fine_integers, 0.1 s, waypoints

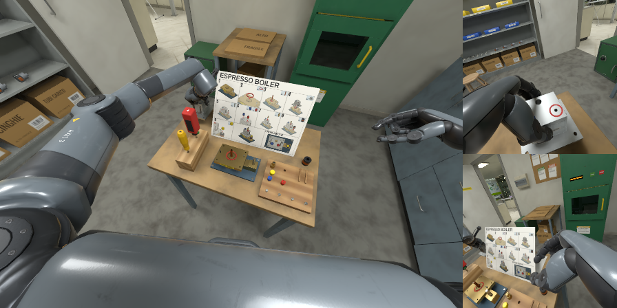R 432 -364 1128, 10 76 -65, 99 -13 0, 8, tips 17 29 123, 25 63 125, 6 44 75, -13 40 66. L 766 225 932, 38 -11 -92, -27 -96 1, 52, tips 16 -13 123, 27 -81 124, 6 -82 124, -13 -42 57. Base. Head 5 56. Camera 123 7 1435, 56 5 -83, 9 -100 0
43228,-36436,112775,-18315,-16084,-8489,836,1717,2879,12329,2500,6349,12487,560,4379,7486,-1310,4011,6631,76566,22527,93197,29882,-4066,6148,5182,1581,-1291,12348,2664,-8073,12446,560,-8173,12432,-1344,-4173,5743,0,0,0,929,9774

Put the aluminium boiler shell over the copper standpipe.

43080,-36457,112856,-18317,-16087,-8473,817,1659,2857,12323,2533,6349,12486,560,4397,7495,-1312,4010,6640,72467,22538,104490,29844,-4199,6129,3713,1961,-4666,11528,2568,-6210,12145,560,-6493,12035,-1329,-4174,5722,-13,0,11,1013,9677
